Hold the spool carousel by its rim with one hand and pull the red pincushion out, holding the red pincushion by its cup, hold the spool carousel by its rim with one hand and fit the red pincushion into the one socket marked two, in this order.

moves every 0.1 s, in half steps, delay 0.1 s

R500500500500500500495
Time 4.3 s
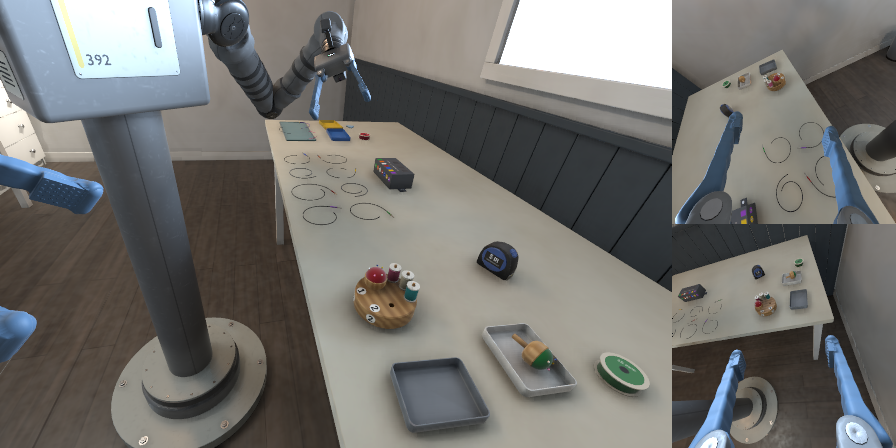C532 R453537296569566530531510405124e330521288 L505537448513559421411542516124e445555534

R508502509498500501500 L504504491498498501500
R521506520498502504485 L511512475497496502500
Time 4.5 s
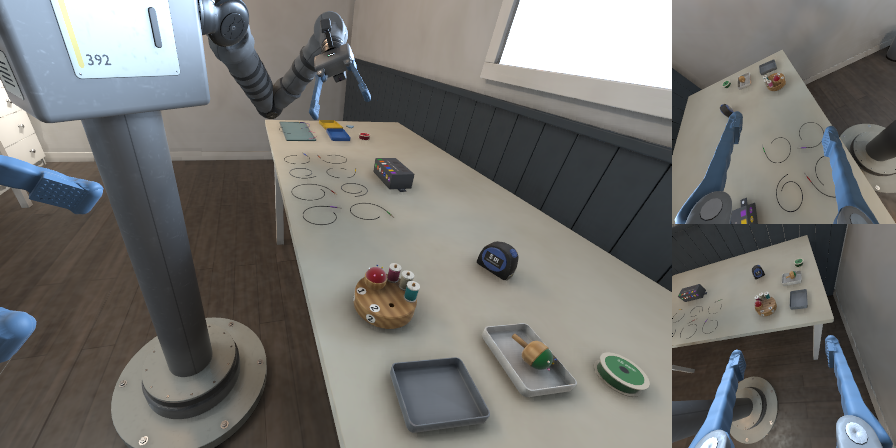C532 R453537296569566529531510405124e330521288 L505537448513559421411542516124e445555534

R544514541498502508500 L519524451492492507500
R562524560496504512473 L527536425487488510500
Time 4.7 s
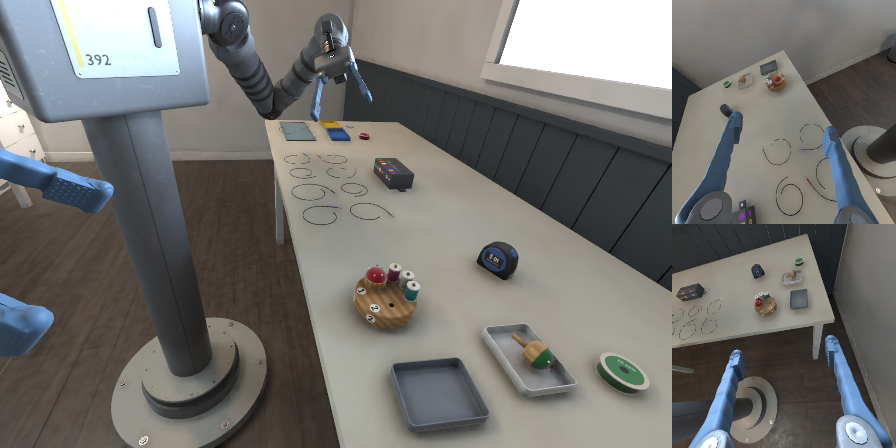C532 R455537298569567529530510405123e331522288 L506538445514559420410541515124e446555533

R580530578493506516500 L532546406485484514500
R591534588491506517488 L533552391483482515500e514558431
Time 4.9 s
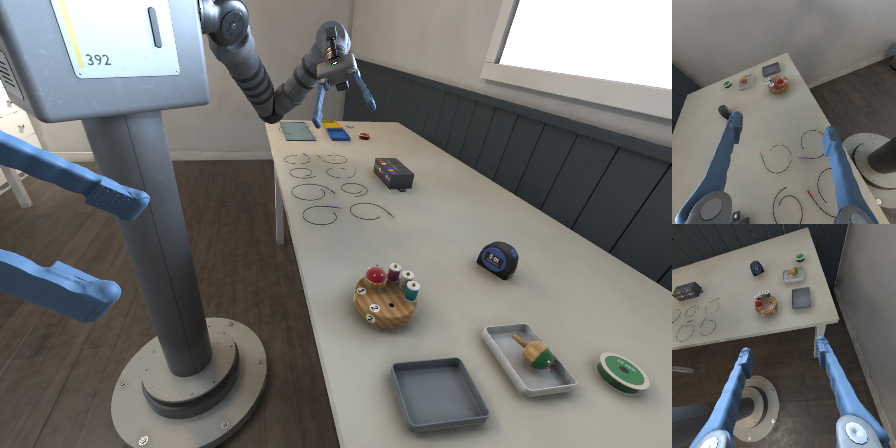C532 R461540304566570527529510405097e338524287 L508541439515556419408538510124e447558530

R595536592491508517500 L531554385483482515500e510562419
R597538591491508517488 L528556380482482513500e501566408
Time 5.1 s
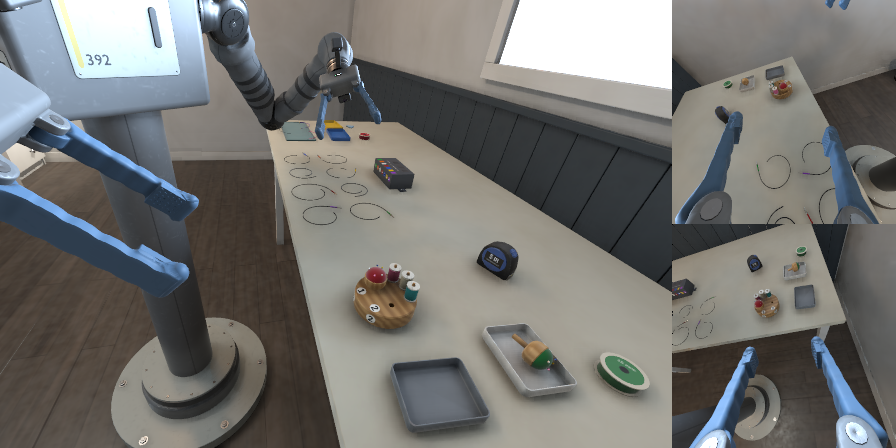C532 R469543311563574524527509404085e349526286 L511546429516553417406534503124e449562525

R597540591491508517500 L525558380482480513500
R597542591491506517489 L523558379482480516500
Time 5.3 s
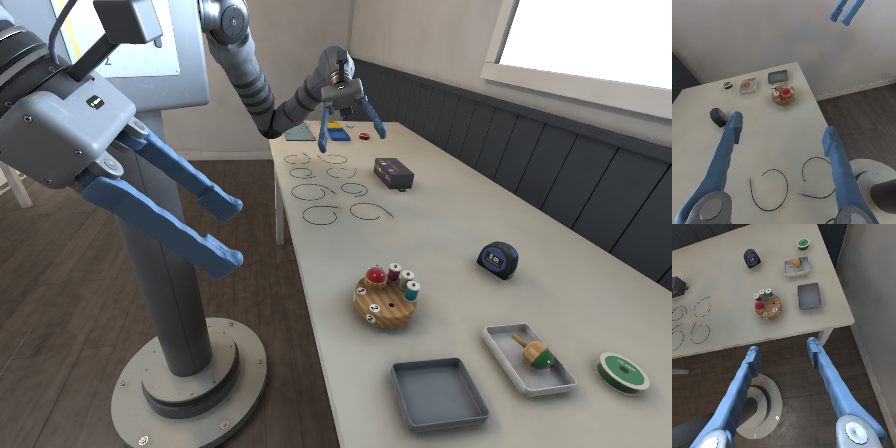C532 R477546319560578521524508403073e361528286 L513551419518549415405530497124e449568518

R595544592491506517500 L519560381482480516500
R596548589490506518492 L517562382482480516500e464556386
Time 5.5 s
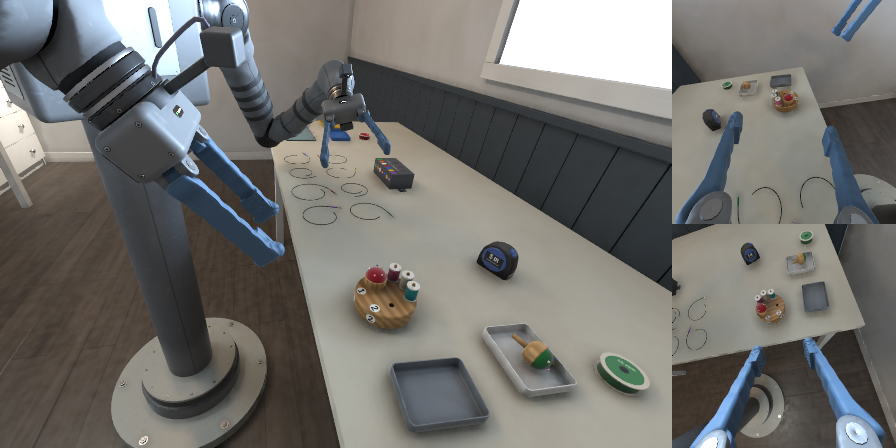C532 R486550327556581518522507403062e374529288 L515556409521546414404525490124e448573509

R595552587490508518500 L517564382483480515500e453552379
R596556585491508517500e633480557 L516566383483480515500
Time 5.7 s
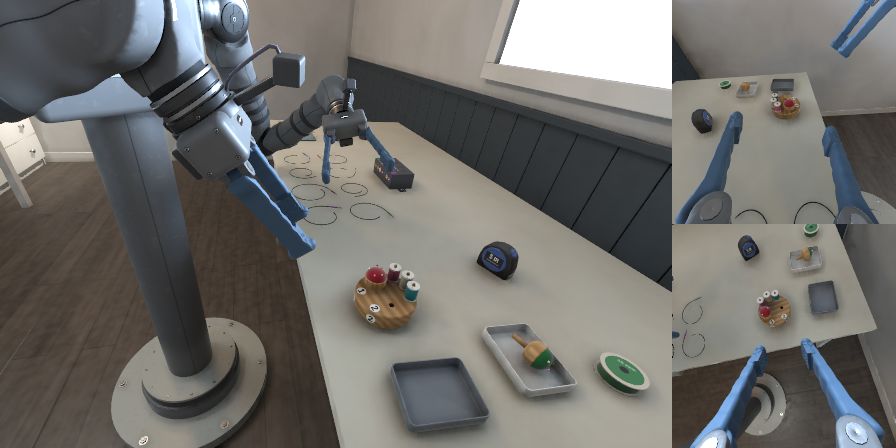C532 R494554335551585515520506402054e387528291 L517561399524542413403520483124e446578500

R594564581491508517500e624468558 L515570386482480516500
R591570576491506517500e618462564 L515576390482480516500
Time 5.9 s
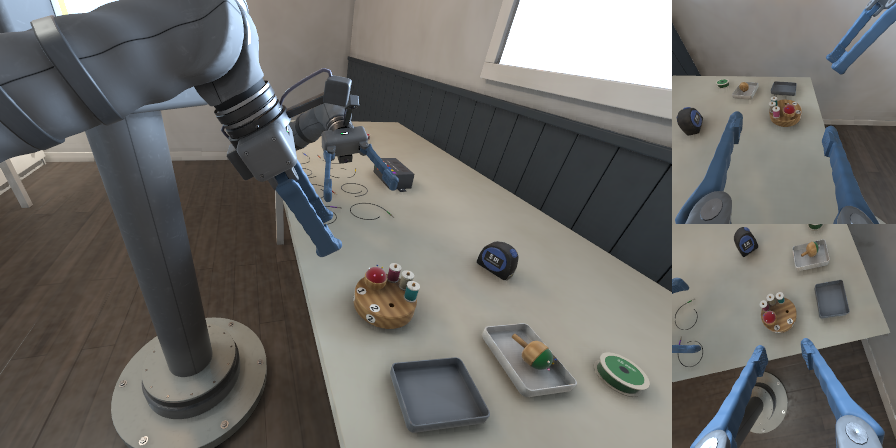C532 R502559342547588512517504402054e399527296 L518567388527539412404515477124e442582490

R582574565491506517500e603464566 L514576400483482515500
R571574551494506513500e584480566 L514574415487484513500
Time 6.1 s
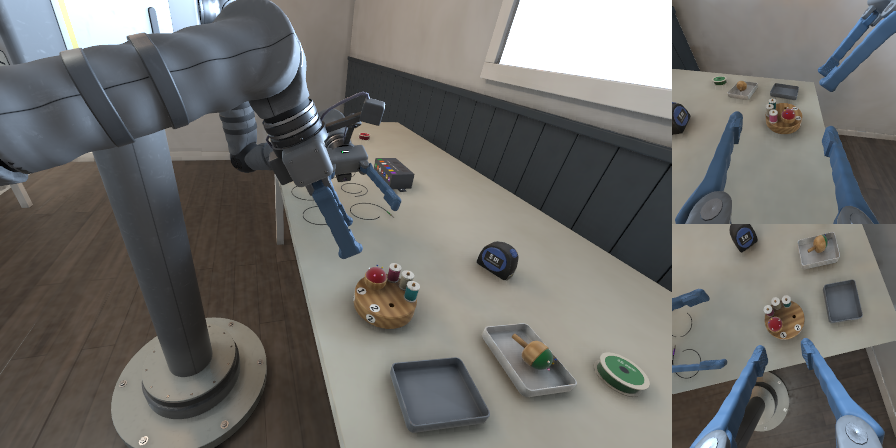C532 R510565349542590508515502401054e409523301 L520573379530535411405508471124e437584479

R553566533495506510500 L513562436489486509500
R536556518497504507500 L511550456492488507500
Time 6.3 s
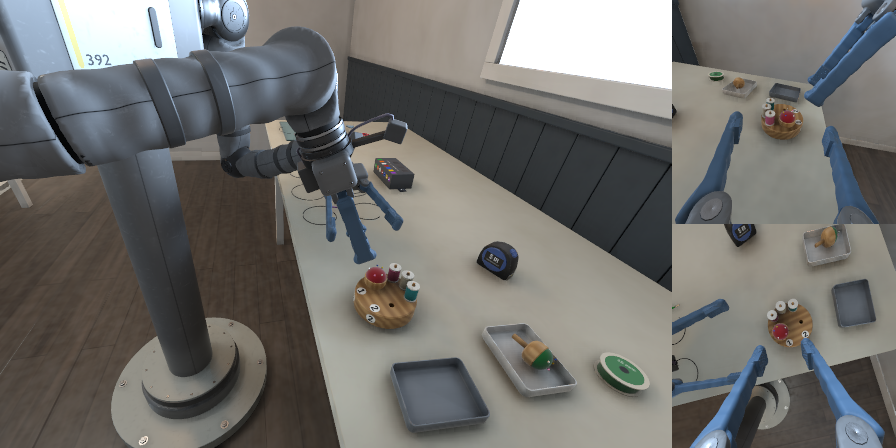C532 R516572353538592506513501401054e418521307 L521579372532533411406504467124e432585471

R521536508498502504500 L508534474494492506500
R508520502
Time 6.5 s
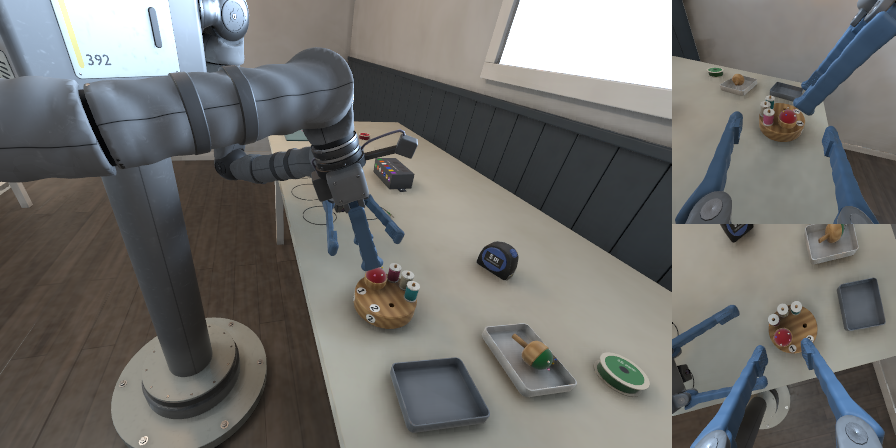C532 R519576354536593504512500401054e422521312 L522583368535531412407501464124e429585466

hold
hold
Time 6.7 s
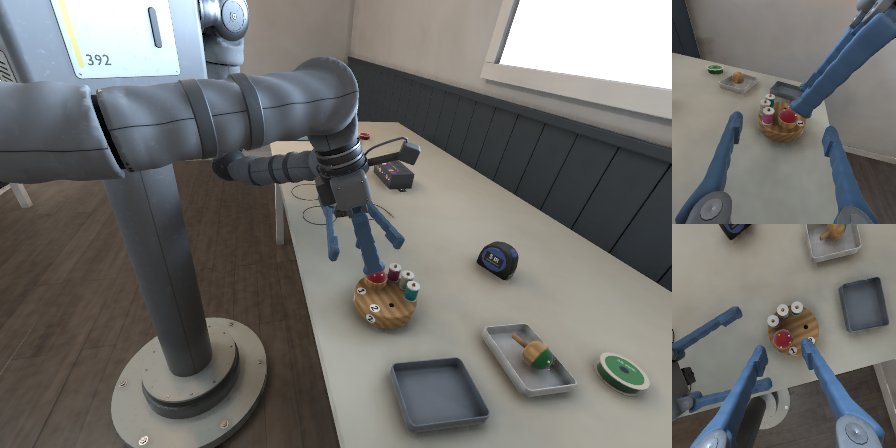C532 R520578355535593504512500401054e423522313 L522584367535531412407500463124e428585464

L500502500
hold
R501502502 L501506497
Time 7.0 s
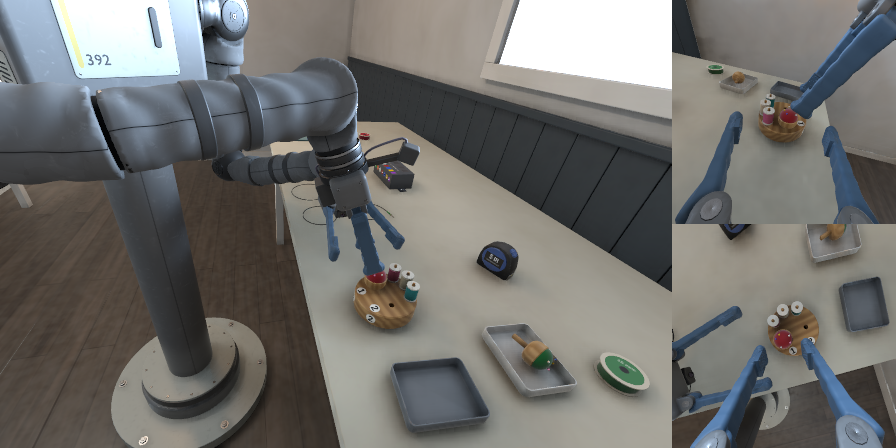C532 R520578355536593504512500401054e423522313 L522584367535531412407500463124e428585464

R503510501 L507520484
R507520500e505498504 L513536467
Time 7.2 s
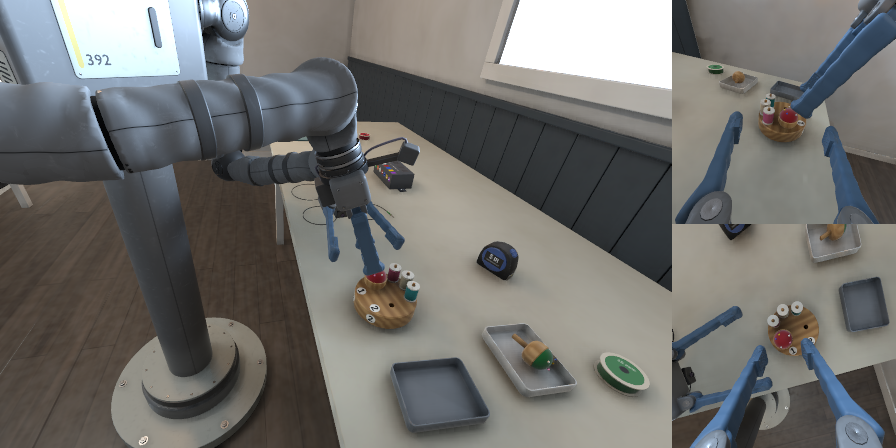C532 R520578355536593504512500401054e423522313 L522585367535531412407500463124e428585464

R510530501e506496506 L521548450
R514534501 L524550439
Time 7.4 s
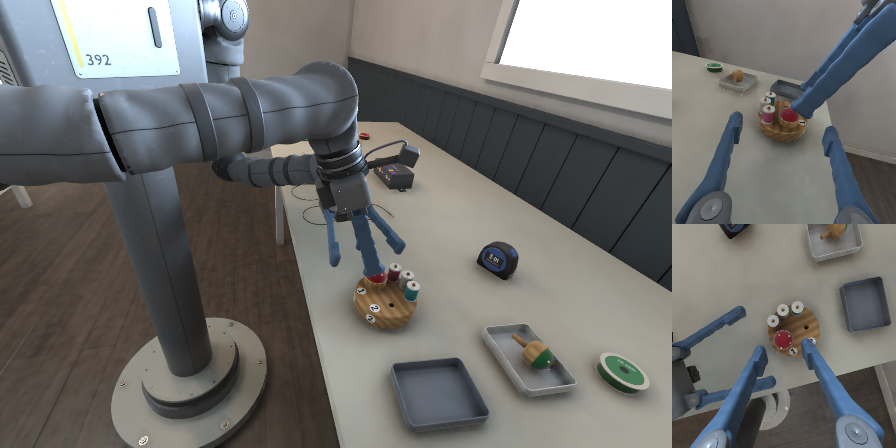C532 R520579355536593504512500401054e423522314 L523587365535531412407500463124e429585463

R514538501 L526546435
R514540501 L524536436
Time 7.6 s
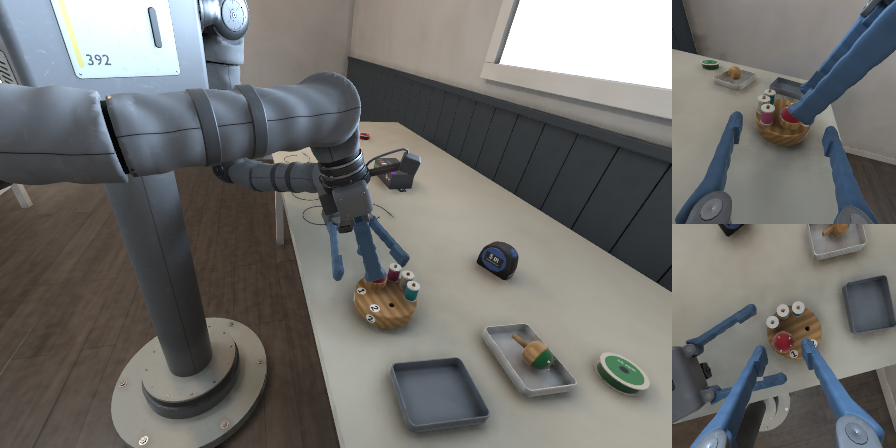C532 R521582355536593504512500401054e424522314 L525592360535531412407499463124e431585459

R513538502 L520524448
R511534503 L514514461502500499473
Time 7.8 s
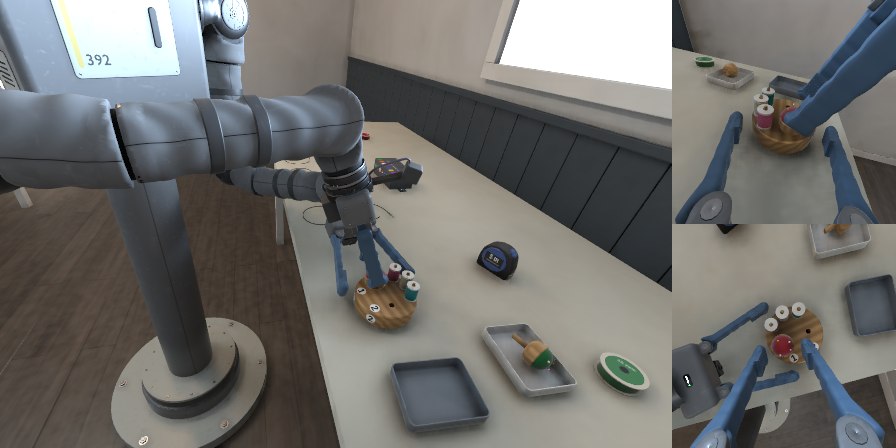C532 R523585355536593504512500401054e424523316 L527595354535531412407500463124e433585455

R510526501 L508506479
R507520500
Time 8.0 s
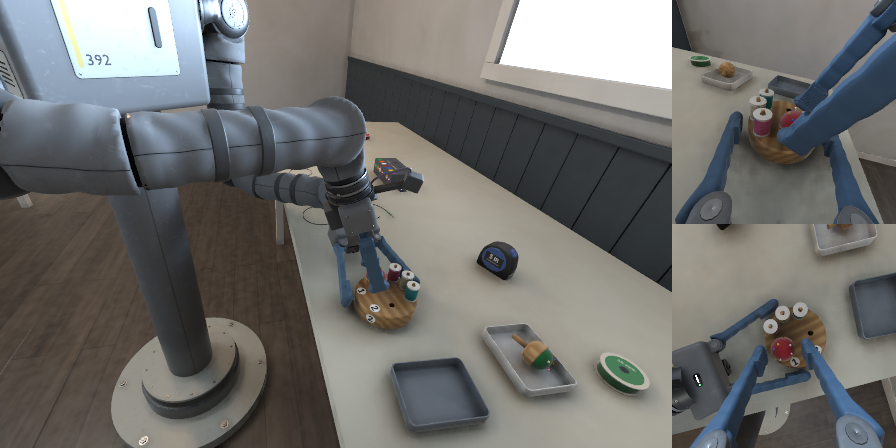C532 R524588355535593504512500401054e425525317 L529597350535531412407500463124e435584452

hold
L500500500
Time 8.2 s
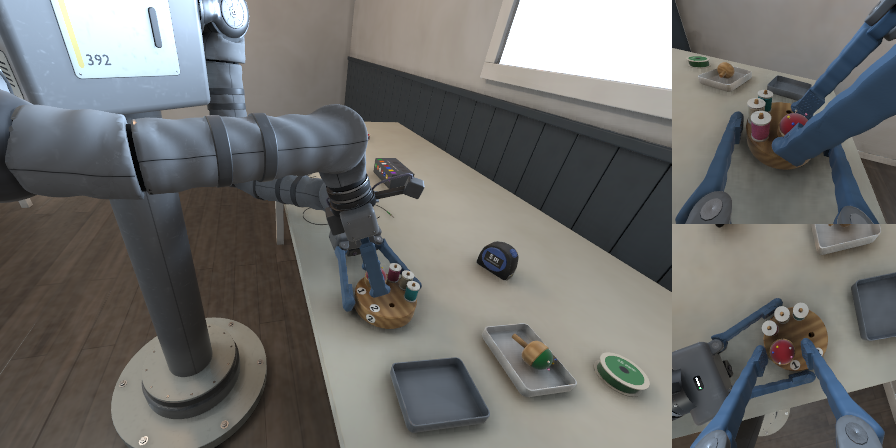C532 R525590355535593504512500401054e425526318 L529597349535531412407500463113e436584451

hold
R500500500500500500473
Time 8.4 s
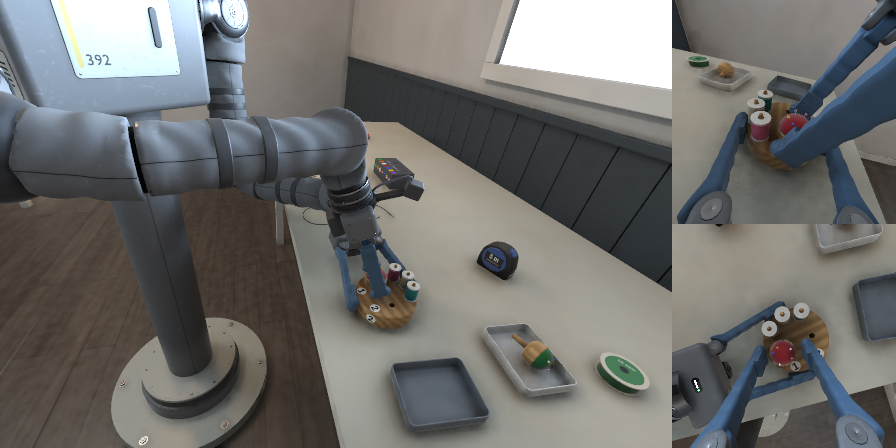C532 R525591355536593504512500401054e425526318 L529597349535531412407500463109e436584451

hold
hold
hold
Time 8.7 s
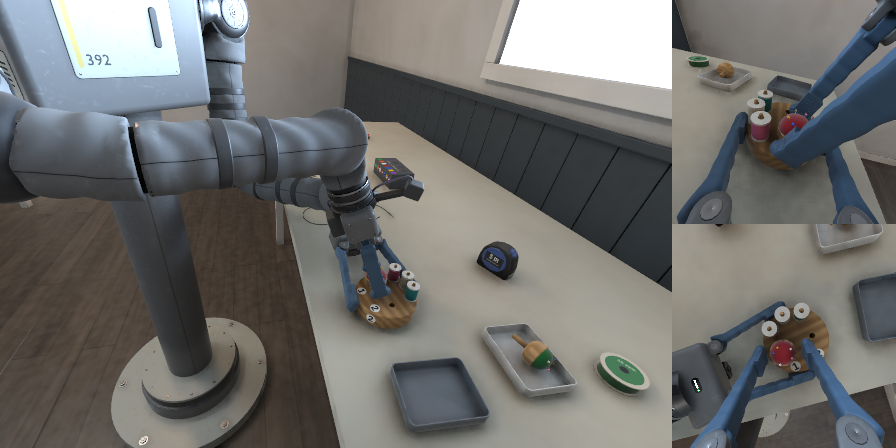C532 R525591355536593504512500401054e425526318 L529597349535531412407500463108e436584451

hold
hold
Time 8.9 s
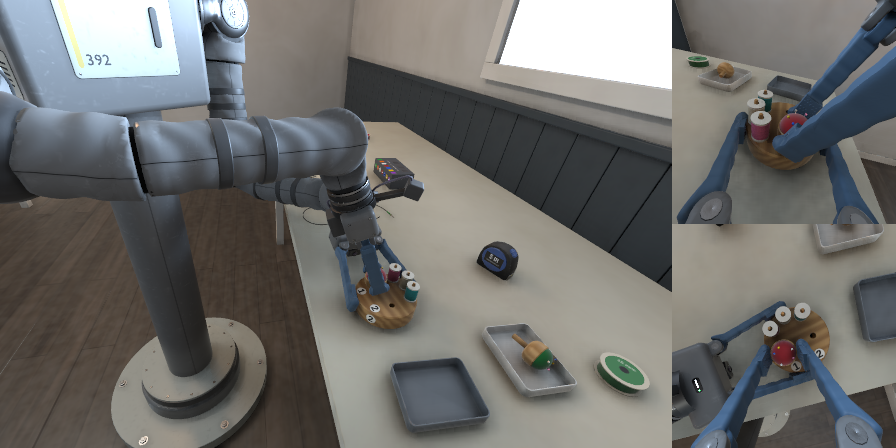C532 R525591355536593504512500401038e425526319 L529597349535531412407500463108e436584451

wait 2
L501506502
R502496499 L501512502
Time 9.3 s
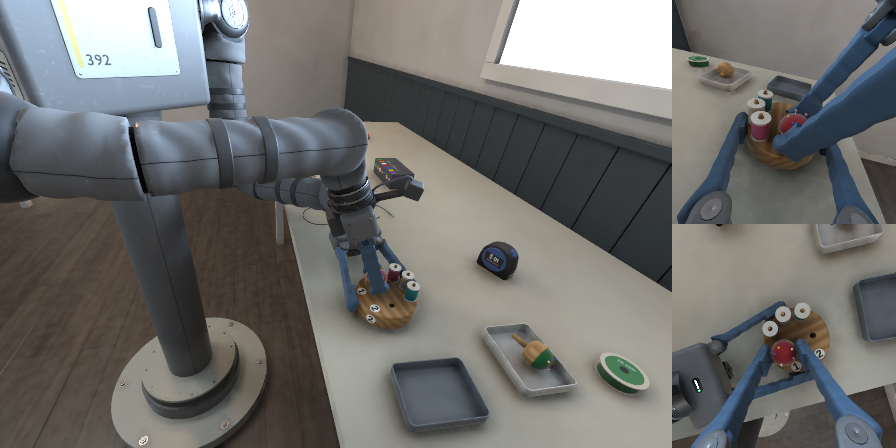C532 R525591355536593504512500401037e425526319 L529597349535531412407500463108e436584451

R500490500 L501514502
R500482500 L501516502
R500472500
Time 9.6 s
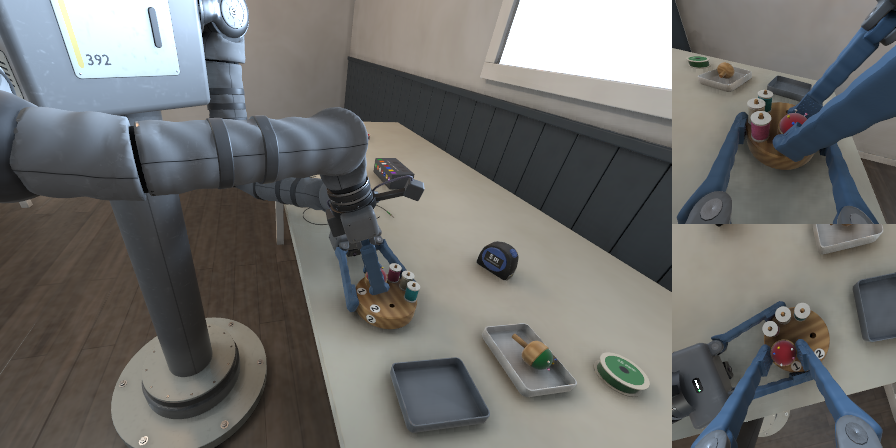C532 R525591355536593504512500401037e425526319 L529597349535531412407500463108e436584451

R500464500
R500460500
